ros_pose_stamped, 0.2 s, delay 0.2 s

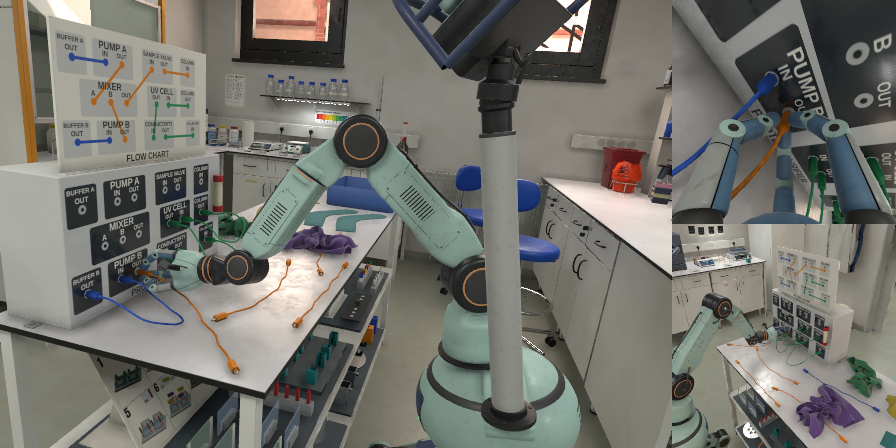R 661 153 60, 97 1 -24, 15 -82 55, 12, tips 0 -14 147, 13 7 147, -12 7 148. Base. Camera 10 928 455, 27 -93 -25, -95 -29 8
pose: {position: {x: 0.6613, y: 0.1525, z: 0.0601}, orientation: {x: 0.750, y: 0.239, z: 0.589, w: 0.181}}
gripper: {position: 0.0122}
thumb: {thumb_x: 0.0000, thumb_y: -0.0136, thumb_z: 0.1471}
index: {index_x: 0.0125, index_y: 0.0072, index_z: 0.1467}
middle: {middle_x: -0.0122, middle_y: 0.0074, middle_z: 0.1477}
base: {forward: 0.0000, left: 0.0000, turn_left: 0.000}

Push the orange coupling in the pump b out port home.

pose: {position: {x: 0.6635, y: 0.1526, z: 0.0612}, orientation: {x: 0.750, y: 0.239, z: 0.590, w: 0.181}}
gripper: {position: 0.0013}
thumb: {thumb_x: 0.0000, thumb_y: 0.0080, thumb_z: 0.1343}
index: {index_x: -0.0127, index_y: -0.0071, index_z: 0.1285}
middle: {middle_x: 0.0142, middle_y: -0.0080, middle_z: 0.1277}
base: {forward: -0.0001, left: 0.0000, turn_left: 0.000}
